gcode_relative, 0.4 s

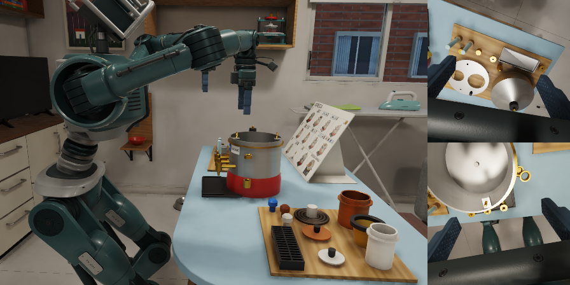R 471 -26 295, 0 0 -100, 0 -100 0, 110. L 359 368 328, 0 0 -100, 0 100 0, 110. Base. Camera 311 -1035 428, 6 97 -24, 100 -6 2

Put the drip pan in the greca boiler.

M100 (base) 16.3 -6.0 1.6
